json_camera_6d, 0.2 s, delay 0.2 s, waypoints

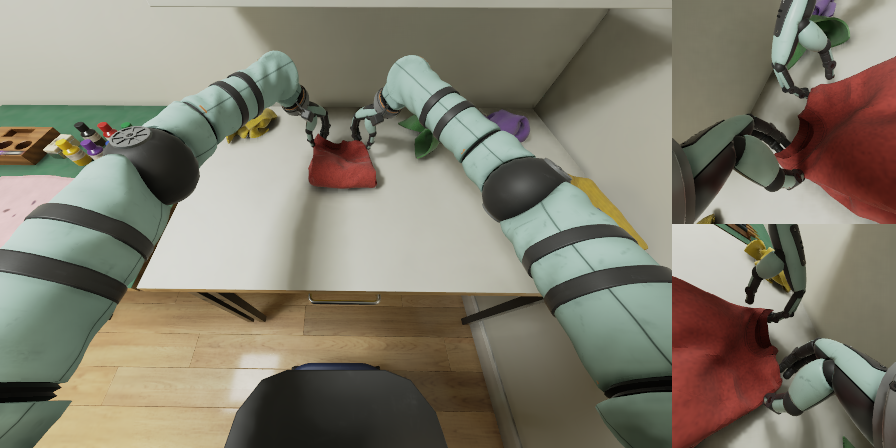R 73 -225 613, 0 60 80, -61 -63 48, 31, tips 13 17 104, 17 61 105, 4 61 105. L -49 -233 616, 0 61 80, -60 64 -48, 31, tips 13 -17 104, 18 -62 105, 3 -61 105. Base. Head 0 41. Camera 1223, 0 -53 -85
{"right": {"position": [0.073, -0.225, 0.613], "rotation": [-0.793, 0.490, -0.361, -0.609, -0.634, 0.477], "gripper": 0.031, "thumb": [0.013, 0.017, 0.104], "index": [0.017, 0.061, 0.105], "middle": [0.004, 0.061, 0.105]}, "left": {"position": [-0.049, -0.233, 0.616], "rotation": [0.801, 0.475, -0.365, -0.599, 0.638, -0.484], "gripper": 0.031, "thumb": [0.013, -0.017, 0.104], "index": [0.018, -0.062, 0.105], "middle": [0.003, -0.061, 0.105]}, "base": [0.000, 0.000, 0.000], "head": [0.001, 0.722]}

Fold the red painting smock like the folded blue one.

{"right": {"position": [0.075, -0.249, 0.621], "rotation": [-0.793, 0.553, -0.254, -0.609, -0.721, 0.331], "gripper": 0.032, "thumb": [0.012, 0.017, 0.104], "index": [0.017, 0.061, 0.105], "middle": [0.004, 0.061, 0.105]}, "left": {"position": [-0.051, -0.255, 0.623], "rotation": [0.801, 0.543, -0.253, -0.599, 0.726, -0.338], "gripper": 0.032, "thumb": [0.013, -0.017, 0.104], "index": [0.018, -0.061, 0.105], "middle": [0.004, -0.061, 0.105]}, "base": [0.001, 0.000, 0.000], "head": [0.000, 0.722]}
